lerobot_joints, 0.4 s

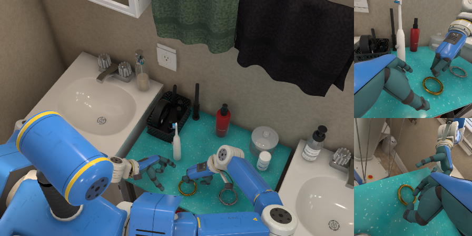R joints 37 73 -61 107 111 -57 -81, 415 -231 799, 0 0 -100, -25 97 0, 11, tips 17 29 107, 17 66 108, 6 43 74. L joints 44 35 -83 120 -2 -52 124, 397 -120 822, -7 -70 -71, -100 9 0, 59, tips 15 3 125, 15 -97 126, 6 -44 75. Torso joints 603. Camera -207 -388 2207, 52 19 -83, 33 -95 -1
{"right_j1.pos": 37.5, "right_j2.pos": 73.0, "right_j3.pos": -61.5, "right_j4.pos": 106.5, "right_j5.pos": 111.2, "right_j6.pos": -57.0, "right_j7.pos": -80.7, "right_grip.pos": 11, "right_thumb_x.pos": 17.2, "right_thumb_y.pos": 28.7, "right_thumb_z.pos": 106.6, "right_index_x.pos": 17.4, "right_index_y.pos": 65.5, "right_index_z.pos": 107.7, "right_middle_x.pos": 6.2, "right_middle_y.pos": 43.5, "right_middle_z.pos": 74.4, "left_j1.pos": 44.5, "left_j2.pos": 35.0, "left_j3.pos": -83.5, "left_j4.pos": 119.8, "left_j5.pos": -2.3, "left_j6.pos": -52.1, "left_j7.pos": 124.2, "left_grip.pos": 61, "left_thumb_x.pos": 15.1, "left_thumb_y.pos": 3.4, "left_thumb_z.pos": 124.6, "left_index_x.pos": 15.2, "left_index_y.pos": -97.4, "left_index_z.pos": 125.7, "left_middle_x.pos": 6.1, "left_middle_y.pos": -43.6, "left_middle_z.pos": 74.6, "t1.pos": 602.8}

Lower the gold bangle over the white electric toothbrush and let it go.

{"right_j1.pos": 38.3, "right_j2.pos": 72.9, "right_j3.pos": -62.8, "right_j4.pos": 106.2, "right_j5.pos": 111.5, "right_j6.pos": -56.5, "right_j7.pos": -81.3, "right_grip.pos": 12, "right_thumb_x.pos": 17.1, "right_thumb_y.pos": 28.6, "right_thumb_z.pos": 106.7, "right_index_x.pos": 17.6, "right_index_y.pos": 65.9, "right_index_z.pos": 107.3, "right_middle_x.pos": 6.2, "right_middle_y.pos": 43.5, "right_middle_z.pos": 74.6, "left_j1.pos": 43.8, "left_j2.pos": 35.0, "left_j3.pos": -83.4, "left_j4.pos": 119.4, "left_j5.pos": -3.3, "left_j6.pos": -51.4, "left_j7.pos": 124.4, "left_grip.pos": 61, "left_thumb_x.pos": 15.5, "left_thumb_y.pos": 3.4, "left_thumb_z.pos": 124.6, "left_index_x.pos": 15.6, "left_index_y.pos": -96.9, "left_index_z.pos": 125.7, "left_middle_x.pos": 6.1, "left_middle_y.pos": -43.6, "left_middle_z.pos": 74.7, "t1.pos": 602.3}
